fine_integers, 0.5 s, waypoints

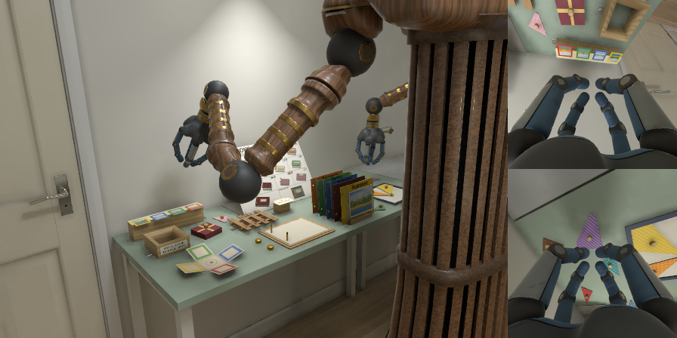R 699 -447 114, 14 -6 -99, -52 85 -12, 23, tips 0 -21 178, 22 0 179, 0 22 179, -22 0 179. L 601 540 300, 46 27 -85, -83 46 -31, 24, tips 0 22 179, 22 0 179, 0 -22 179, -21 0 179. Camera -760 1005 646, 85 -46 -27, -49 -87 -5
69933,-44700,11395,-8257,29060,-1380,2328,0,-2111,17843,2182,-5,17886,-16,2177,17916,-2186,8,17893,60058,53954,30036,-13902,21756,-339,2409,0,2186,17851,2151,9,17892,1,-2183,17859,-2137,11,17900

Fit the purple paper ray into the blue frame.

74602,-45306,13516,-8182,30312,-70,2327,0,-2119,17844,2191,-13,17883,-17,2166,17917,-2225,-17,17863,60088,53968,30034,-13901,21757,-347,2426,0,2219,17934,2185,-1,17908,2,-2207,17936,-2171,2,17916
